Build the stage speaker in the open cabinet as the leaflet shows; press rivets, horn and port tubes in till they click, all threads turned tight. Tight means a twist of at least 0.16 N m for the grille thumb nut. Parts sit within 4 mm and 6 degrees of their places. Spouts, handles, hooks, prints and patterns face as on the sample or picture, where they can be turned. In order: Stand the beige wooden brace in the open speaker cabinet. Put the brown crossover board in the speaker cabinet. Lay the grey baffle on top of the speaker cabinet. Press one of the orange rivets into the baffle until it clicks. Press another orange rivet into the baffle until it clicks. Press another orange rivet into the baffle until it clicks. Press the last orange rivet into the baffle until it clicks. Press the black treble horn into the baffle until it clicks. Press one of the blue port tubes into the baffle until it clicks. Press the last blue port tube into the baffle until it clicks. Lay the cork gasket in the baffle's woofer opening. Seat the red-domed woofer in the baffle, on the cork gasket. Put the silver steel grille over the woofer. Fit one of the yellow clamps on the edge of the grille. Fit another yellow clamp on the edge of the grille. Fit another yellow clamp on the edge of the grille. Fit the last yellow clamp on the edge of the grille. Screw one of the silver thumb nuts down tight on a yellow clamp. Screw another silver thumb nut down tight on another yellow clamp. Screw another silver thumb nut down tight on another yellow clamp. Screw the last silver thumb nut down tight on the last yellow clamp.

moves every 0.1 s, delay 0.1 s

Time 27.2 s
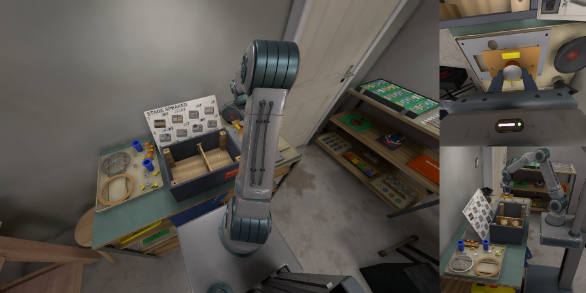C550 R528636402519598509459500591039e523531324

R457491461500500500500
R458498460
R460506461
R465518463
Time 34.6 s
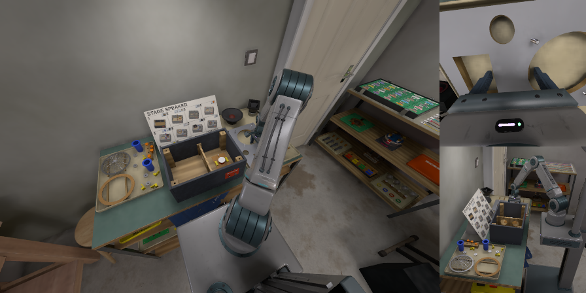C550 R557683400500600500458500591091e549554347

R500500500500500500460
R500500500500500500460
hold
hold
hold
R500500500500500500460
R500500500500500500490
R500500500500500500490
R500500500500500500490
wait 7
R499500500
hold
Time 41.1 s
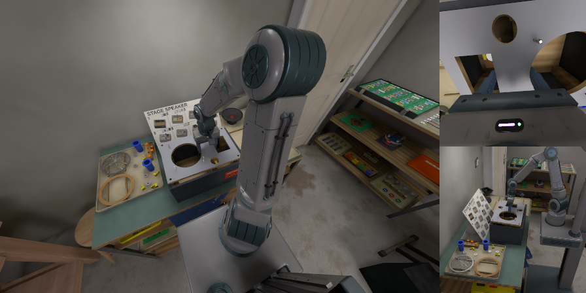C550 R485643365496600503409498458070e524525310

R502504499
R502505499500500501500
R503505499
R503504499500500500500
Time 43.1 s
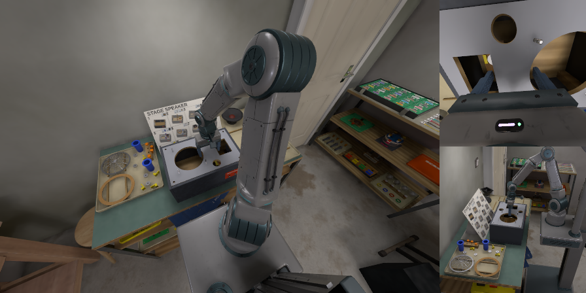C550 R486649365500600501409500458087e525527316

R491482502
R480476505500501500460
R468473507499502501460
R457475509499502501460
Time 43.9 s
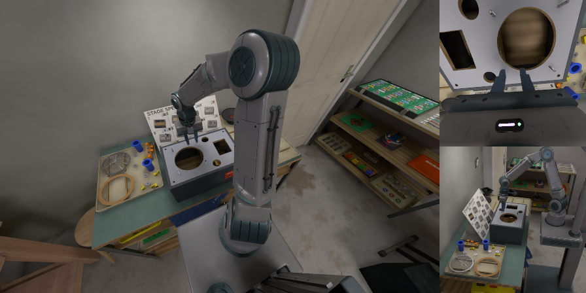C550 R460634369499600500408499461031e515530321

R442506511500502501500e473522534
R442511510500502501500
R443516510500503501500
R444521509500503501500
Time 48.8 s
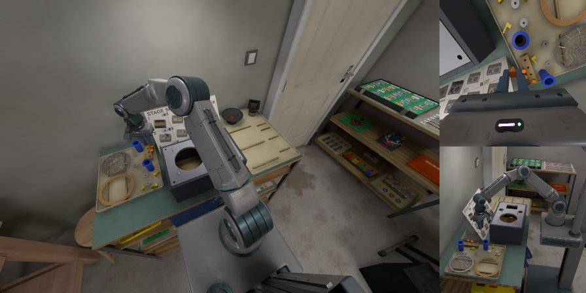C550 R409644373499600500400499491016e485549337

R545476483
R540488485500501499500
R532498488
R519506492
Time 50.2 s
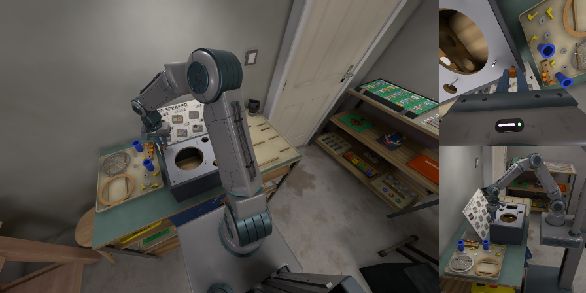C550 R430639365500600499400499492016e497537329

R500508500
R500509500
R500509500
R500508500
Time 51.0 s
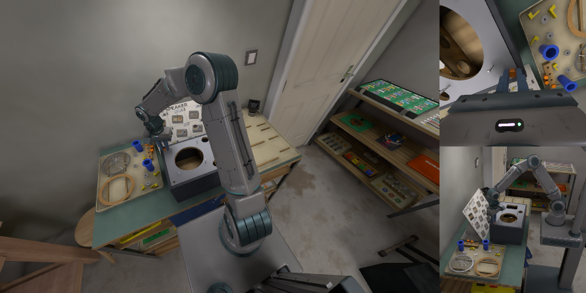C550 R430646365499600499400499492016e496539331

R500516500e498507508
R500520500
R501521500
hold
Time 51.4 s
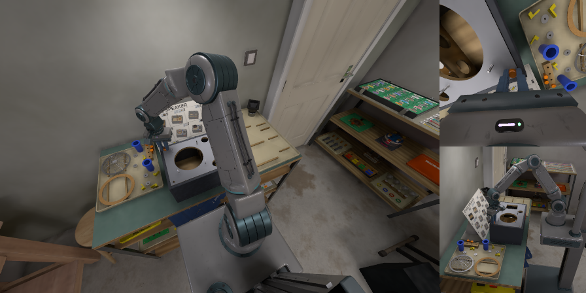C550 R429646366498600500400498492016e495540333

hold
R501511500
R501502500
R500499500
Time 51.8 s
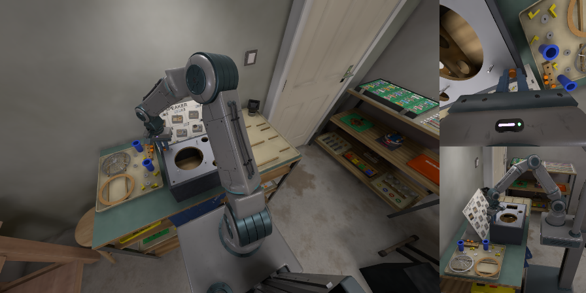C550 R430645365499600499400499492016e496539331

R500498500
hold
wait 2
R500498500500500500513
hold
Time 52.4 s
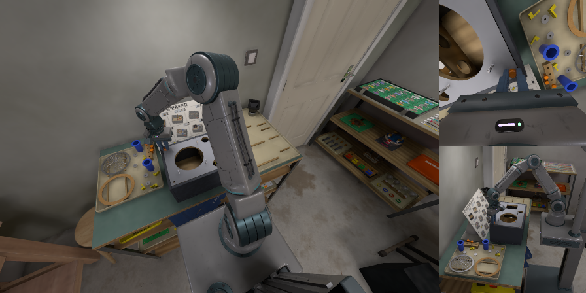C550 R430645365499600499400499492019e496539331

hold
hold
R500499500
R500496500
R497492503501501500500
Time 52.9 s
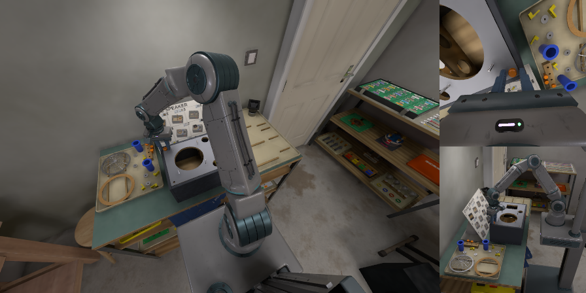C550 R430645365499600499400499492029e497539331

R491489508502502500500
R480491513504503499503
R467497517505505498500
R457506517506507498500
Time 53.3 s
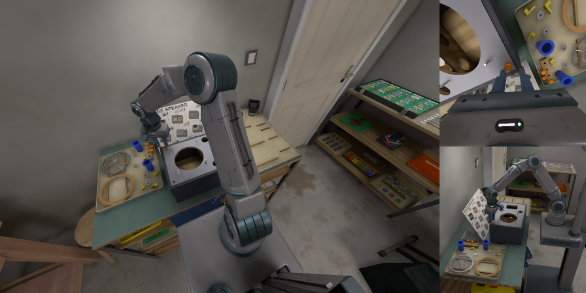C550 R424641369500600503400500496032e491541331

R451514516507509499500
R451522515507510499500
R455530516506511500500e458538510
R462538519506510500500e462541511
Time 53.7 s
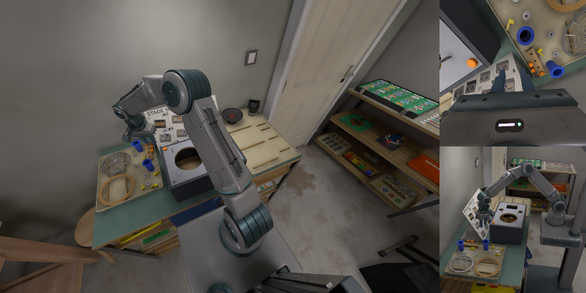C550 R405647375503599511400502509032e474554335

R472543524506509500500
R482543526506508500500
R491541526505506501500
R497533522504504501500
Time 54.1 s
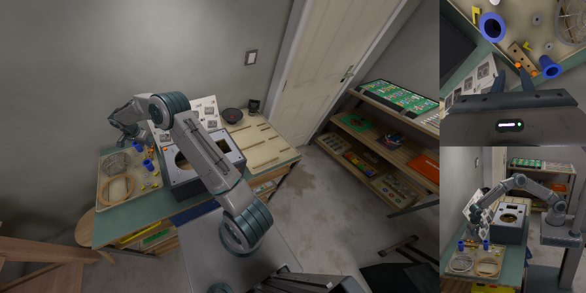C550 R395664384505598518402501522032e462570339

R500522515
R500512508501501500500
hold
R501501501
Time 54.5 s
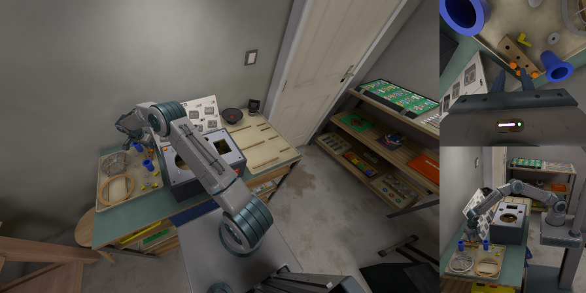C550 R394672390506598520403501524032e460575340

hold
hold
hold
R500500500502501501500
R500499500505501501500
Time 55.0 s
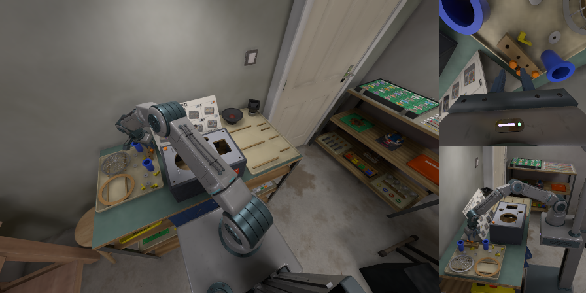C550 R394672390505598521403500525032e460575340

R500499499509500500500
R499498499511500499500
R499498499510500500500
R499499500507500500500
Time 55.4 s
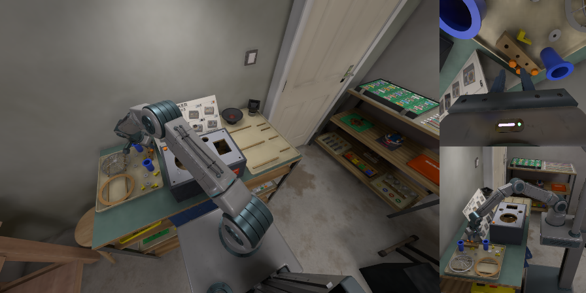C550 R394672390505594533403497525032e457571335

R500499500504500500500
hold
hold
hold
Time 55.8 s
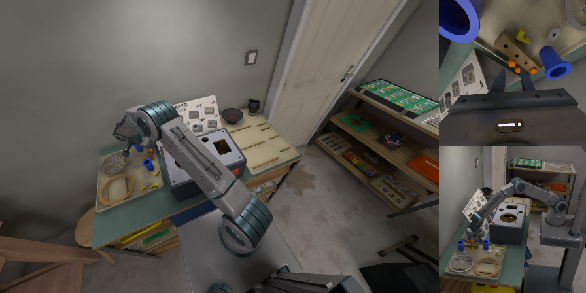C550 R394672390505593537403496525032e456570333

hold
R500506500
R501512501499500500500
R501515501
R500513501
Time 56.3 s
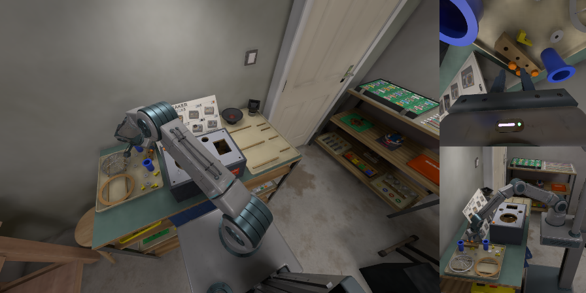C550 R394676390505593536403496525032e456572334

R500510500
R500506500
R500502500
hold
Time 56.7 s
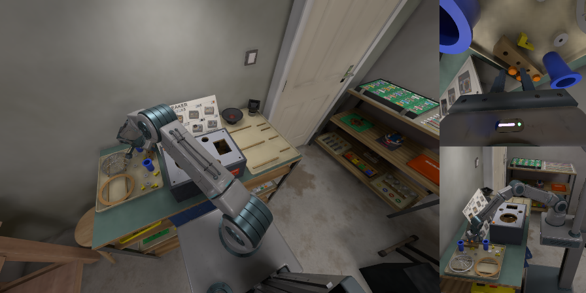C550 R394678390505593536403496525032e455574334

R500500500500500500468
hold
hold
hold
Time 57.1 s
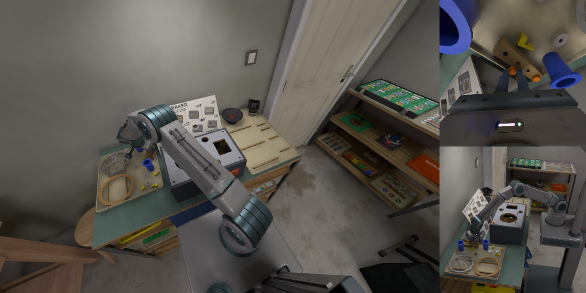C550 R394679390505593536403496525016e455574334

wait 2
R500497500
R500493499
R500484498
R500477495e508485498
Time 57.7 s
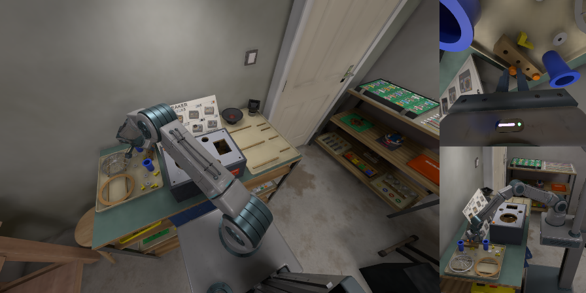C550 R394676390506593536403496525016e455572333

R500468489
R500462482
R505458473
R510459465501500500500
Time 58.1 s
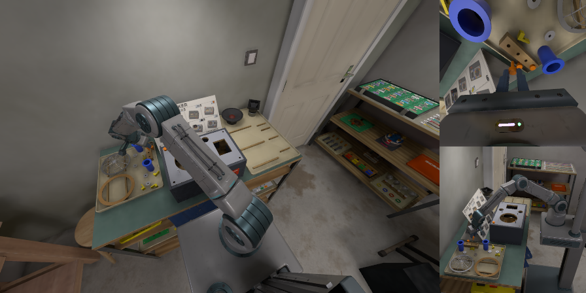C550 R395661383505593536403496525016e460561329

R517461461
R523465459500501499500
R528469459500501499500
R532473459e529465473
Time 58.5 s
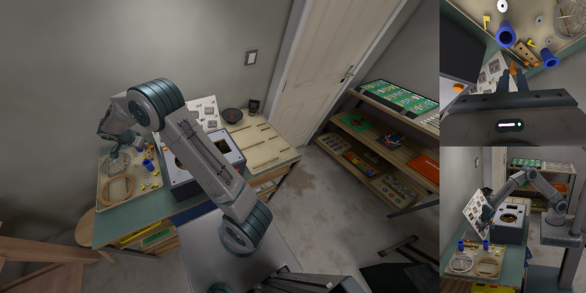C550 R403647366505593537403496525016e469545317

R536476459500501499500e532467473
R539479459e533470472
R541482459500501498500
R542485459
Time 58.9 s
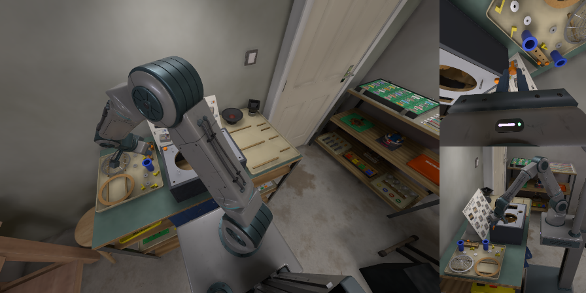C550 R419638350507592538403496525016e482531305

R543488460
R544490460500501499500
R545493460500501498500
R543496461500501498500
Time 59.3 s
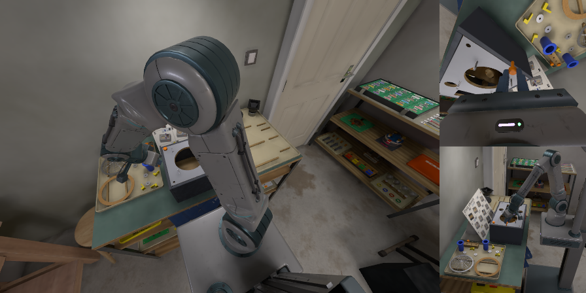C550 R437633334508592539403498526016e497523292

R538501466500501498500
R531505472500500498500
R521509482
R511509490
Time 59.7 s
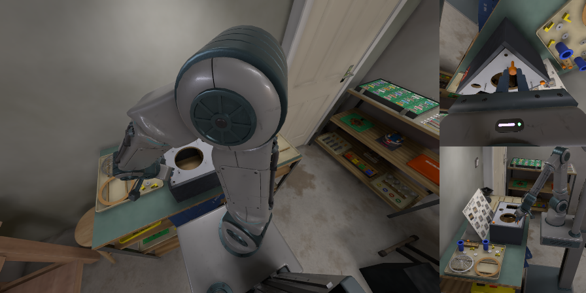C550 R450635323510591539404499526016e506520285

R504506496
hold
hold
hold
hold
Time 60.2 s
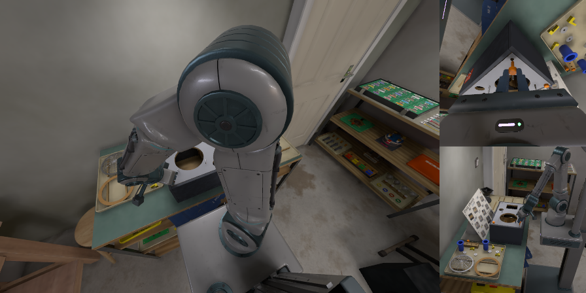C550 R451636321510591539404500526016e506520285

R501504501499500499500
R502508502
R501510502499501500500
R501509501499501500500
R500508500
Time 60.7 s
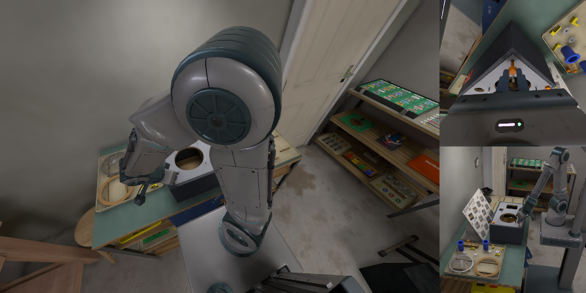C550 R451639322511592538404501527016e503521286

R500509500
R500508500
R500508500
R500508501
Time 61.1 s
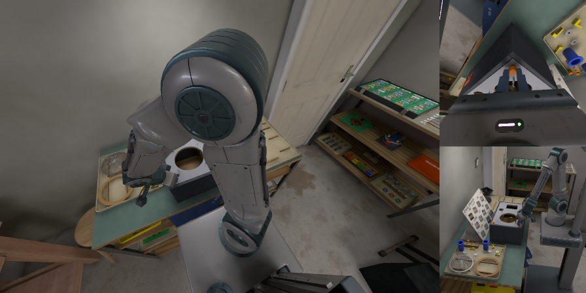C550 R451643322512592537404501527016e500522288

R500509501
R501508501
R501510502
R501514503
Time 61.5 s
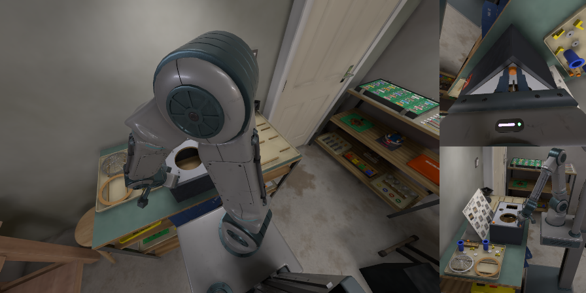C550 R451645322511592538404501527016e498522290

R501518503
hold
R498501502500500500500
hold
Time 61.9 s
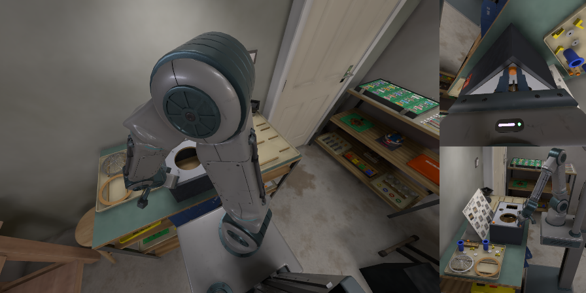C550 R451645322512591539404501527016e498523290

hold
hold
hold
hold
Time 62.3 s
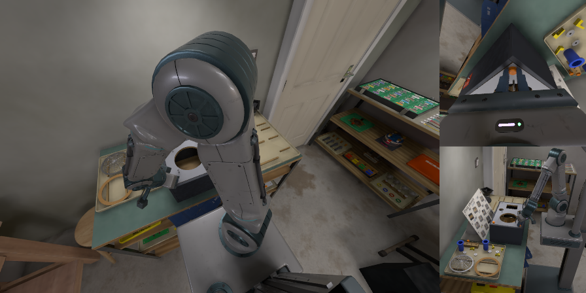C550 R451645322512591539404501527016e498522289

R499500501
R500500500
hold
R499500501500500500500
hold
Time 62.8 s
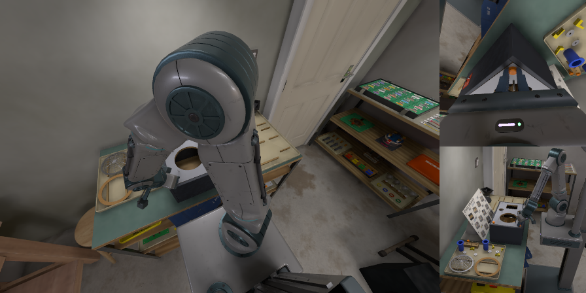C550 R451645322512591539404501527016e498522289

hold
R499498502
hold
hold
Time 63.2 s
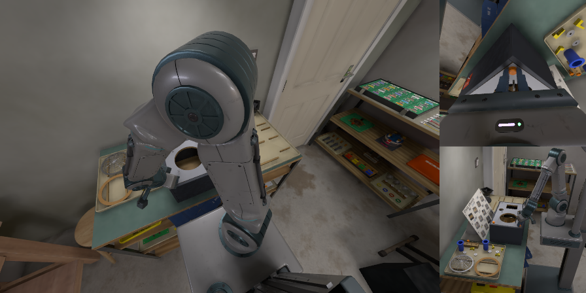C550 R451645322512592538404501527016e499522289

hold
R499498501501500500512
hold
hold
hold
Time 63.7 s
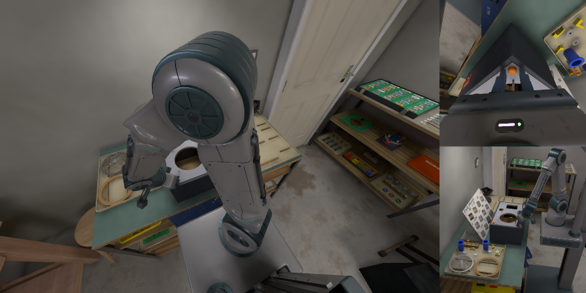C550 R451644322512591539404501527028e499522289

R500499501
R500496501
R498491503499501500500
R493487506498503501500
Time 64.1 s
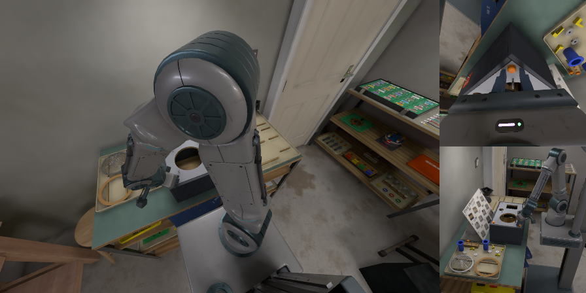C550 R451642322512591539404501528028e500522288

R484486513498506502503
R475489521498509502500
R466495528497512502500
R461503533497513503500
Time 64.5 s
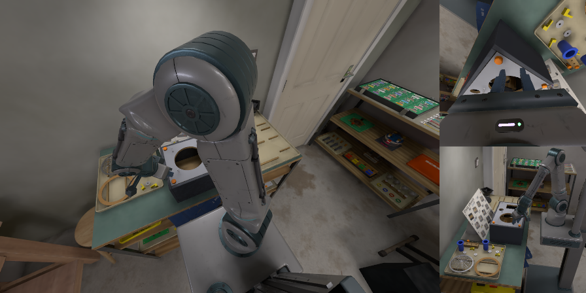C550 R441638330514593534408500539031e495524293

R459509536498514504500
R460513537499514504500
R461516538499514504500
R463518539498513504500
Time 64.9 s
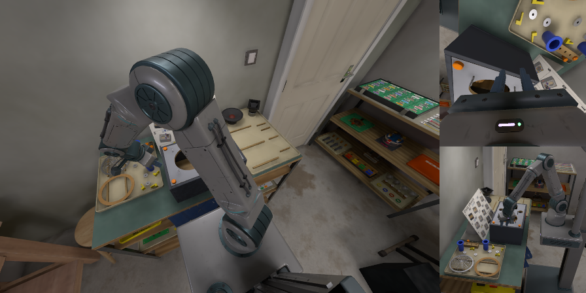C550 R425643344516595528418497556031e480532305

R466520540498513504500
R468521542499513503500
R470522542499513503500
R471523542498512503500e475538533
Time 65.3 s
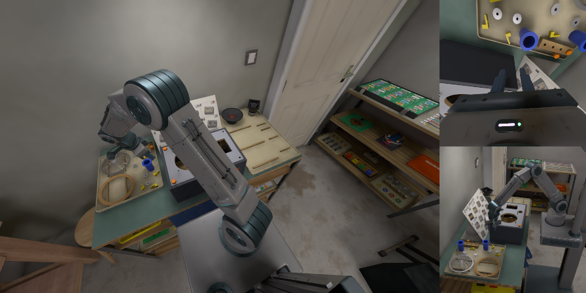C550 R411651361517596522430496571031e468546317

R474525543498512502500e478542533
R476526544498512502500
R477527544498512502500
R479526545498511502500
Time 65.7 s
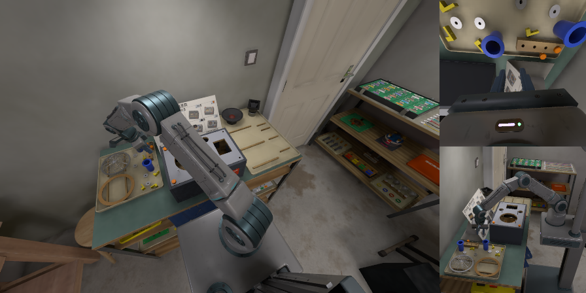C550 R400662378518597515443497582031e458565330

R482526543498510501500
R484523538499509501500
R487518529499507501500
R491511520500505501500
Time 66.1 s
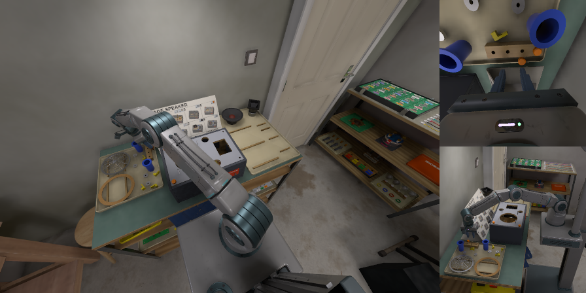C550 R394671394518598510455500589031e452589338

R496506511
hold
R500500501500500500500
hold
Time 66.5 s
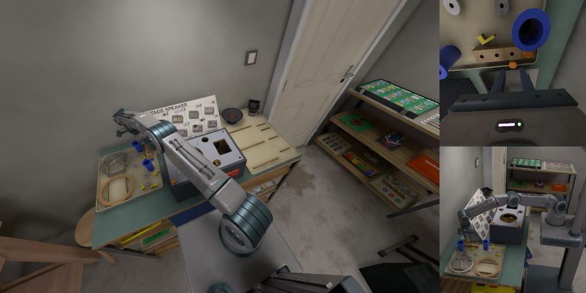C550 R393673397518598509457500590031e450596340

hold
hold
hold
R499505500
R499510501499500501500
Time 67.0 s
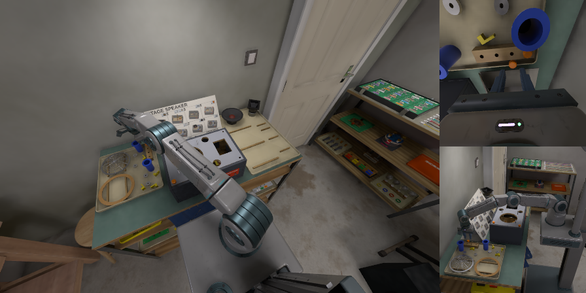C550 R393673397518598509457500590031e450596340

R499514501
R500513501
R500510500
R500506500
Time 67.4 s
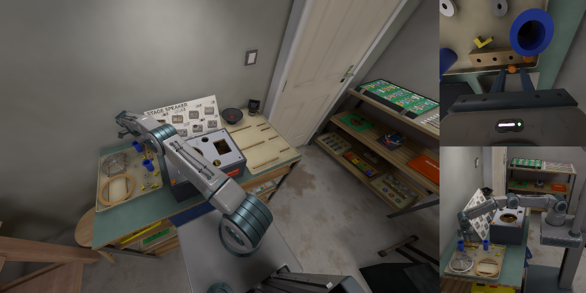C550 R392678397518598508457500590031e450600340

R500502500
hold
hold
R500500500500500500469
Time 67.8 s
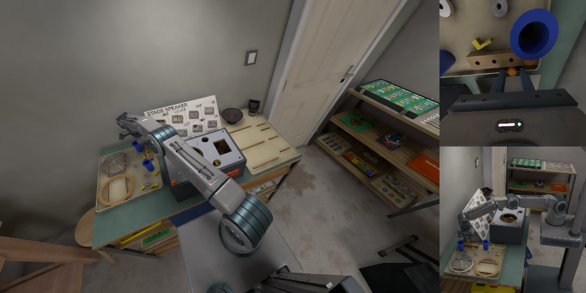C550 R392679397518598508457500590031e450600340

hold
hold
hold
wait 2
R500497500
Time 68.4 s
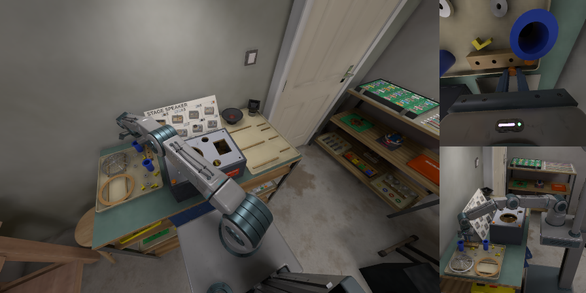C550 R392679397518598508457500590016e450601340

R500493500
R500484498
R500476496
R500467490
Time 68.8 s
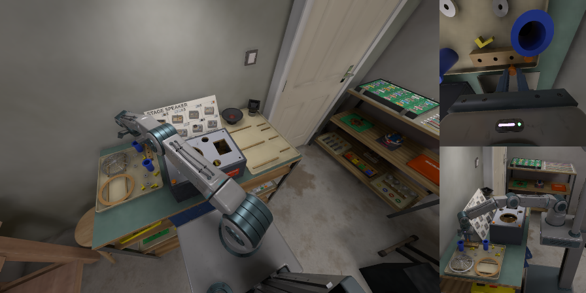C550 R392673396518598508457500590016e450596340

R501460484
R504454479500501499500
R509451476e513450488
R517450478500500499500e520447488
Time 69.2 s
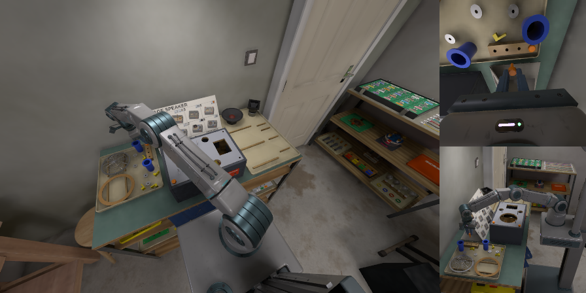C550 R394656388518598509457500590016e454578335

R525451482e525446487
R533454488500500499500e529450487
R539458492
R545462497
